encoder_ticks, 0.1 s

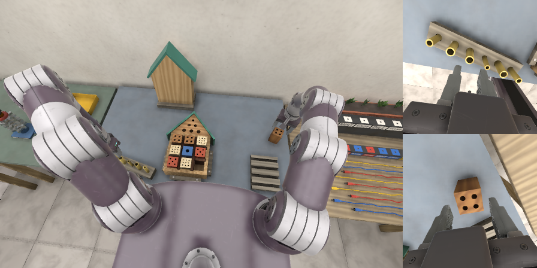R joints 19 74 12 56 0 39 4, 544 -353 935, -1 0 -100, -39 -92 0, 65. L joints 46 38 36 96 0 10 -46, 300 437 979, 0 1 -100, 0 -100 -1, 30. Torso joints 901. Base. Camera 9 6 1760, 49 5 -87, 11 -99 0
2261,2885,2182,2681,2046,2496,2098,65,2574,2477,2453,3144,2045,2162,1522,30,901,0,0,2048

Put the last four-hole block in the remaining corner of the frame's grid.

2261,2891,2184,2677,2043,2489,2100,65,2574,2477,2453,3144,2044,2162,1523,30,902,0,0,2048
